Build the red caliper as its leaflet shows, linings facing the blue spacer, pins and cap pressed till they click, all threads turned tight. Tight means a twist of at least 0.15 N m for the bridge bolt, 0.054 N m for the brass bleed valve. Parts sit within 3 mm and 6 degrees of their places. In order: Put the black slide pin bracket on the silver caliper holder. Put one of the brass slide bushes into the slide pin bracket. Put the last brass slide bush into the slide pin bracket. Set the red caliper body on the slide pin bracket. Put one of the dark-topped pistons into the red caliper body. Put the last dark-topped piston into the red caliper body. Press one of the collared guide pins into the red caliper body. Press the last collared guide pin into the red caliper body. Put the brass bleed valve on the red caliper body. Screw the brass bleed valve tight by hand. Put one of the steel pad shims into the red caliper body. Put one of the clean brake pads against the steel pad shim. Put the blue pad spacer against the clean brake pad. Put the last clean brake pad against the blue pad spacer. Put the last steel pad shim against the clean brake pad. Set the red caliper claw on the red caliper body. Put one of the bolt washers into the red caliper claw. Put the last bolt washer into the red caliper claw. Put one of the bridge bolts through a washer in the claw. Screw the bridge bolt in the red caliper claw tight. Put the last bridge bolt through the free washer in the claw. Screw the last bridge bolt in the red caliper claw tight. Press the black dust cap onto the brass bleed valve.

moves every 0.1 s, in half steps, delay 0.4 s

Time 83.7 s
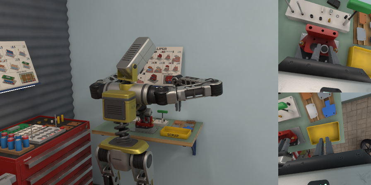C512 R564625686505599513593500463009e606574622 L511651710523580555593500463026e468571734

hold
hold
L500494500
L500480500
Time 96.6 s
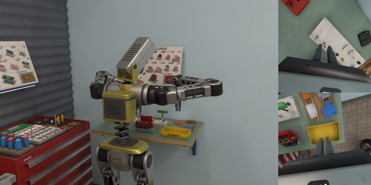C512 R564625686505599513593500463009e606574622 L496650751498599514599500514018e428574745

hold
hold
hold
hold
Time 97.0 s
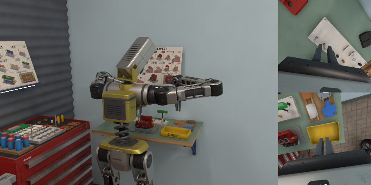C512 R564625686505599513593500463009e606574622 L496652752498599514599500514018e428575745

hold
L500488500
L500476500e499482497
L498470495498502499500
L498470483494506499500
L498470462487514500500
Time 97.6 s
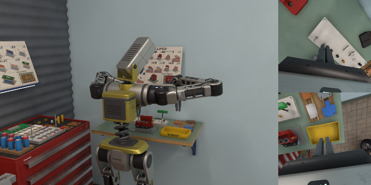C512 R564625686505599513593500463009e606574622 L496651752498599514599500514004e428575745

L496470441482522499500
L493466421479528500500
L492462409479532500500
L502460408487534502500
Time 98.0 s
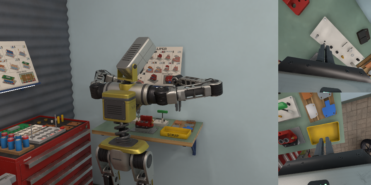C512 R564625686505599513593500463009e606574622 L496645749499599511599499511004e427572744

L518464412497532501500e534470496
L544476424510530499500
L567488441519526494500
L574504461520520493500
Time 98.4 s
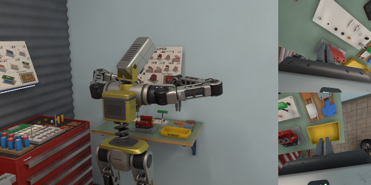C512 R564625686505599513593500463009e606574622 L495637730500600497599500486004e425569744

L570516477517516493500
L550520488511510497500
L528518495506506497500
L512510500
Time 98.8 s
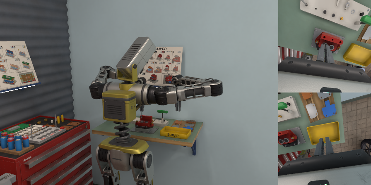C512 R564625686505599513593500462009e606574622 L505633717502600506595500469004e436564742

L504504500
hold
hold
hold
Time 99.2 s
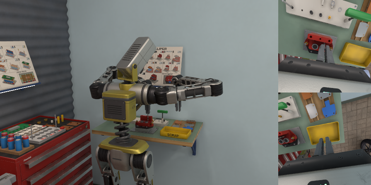C512 R564625686505599513593500463009e606574622 L514637715505599513593500462004e449565740

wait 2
L500502500
L500506500
L500510500
L500510500
L500508500
